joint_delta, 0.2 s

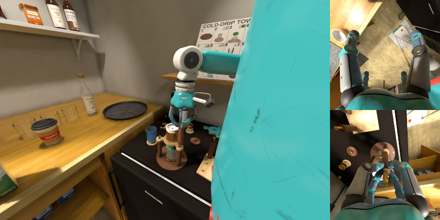R joints -7 70 -5 135 67 -96 11, 255 -404 228, 0 0 -100, 85 52 0, 16, tips 0 -12 124, 14 0 123, 0 17 124, -16 0 123. L joints 90 38 -65 86 -84 99 -23, 478 103 428, 0 0 -100, 0 -100 0, 126, tips 0 73 123, 73 0 123, 0 -73 123, -73 0 123. Torso joints 668. Base. Head -58 25. Camera 125 -78 445, 48 -77 -42, -85 -53 0

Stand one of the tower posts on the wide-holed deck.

R496495490496487507497485t500508496i491501496m498488494r512501494 B500500500
